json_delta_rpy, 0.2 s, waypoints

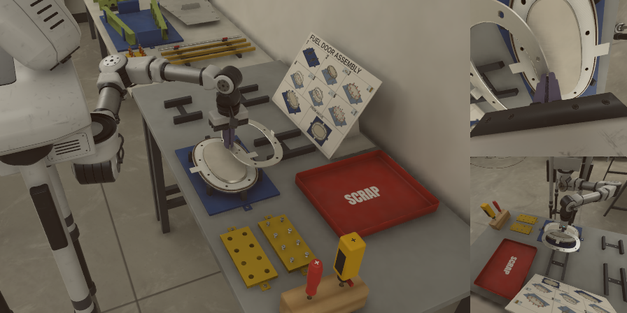R 644 87 949, 1 0 -100, -100 1 -1, 3. Base. Camera 191 -951 1788, 33 71 -62, 91 -41 1

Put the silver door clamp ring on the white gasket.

{"arm": {"position": {"x": -53.6, "y": -8.2, "z": -0.7}, "rotation": {"roll": -0.3, "pitch": 0.2, "yaw": -0.2}, "grip": 0.00}, "base": {"forward": 0.0, "left": 0.1, "turn_left": 0.0}}
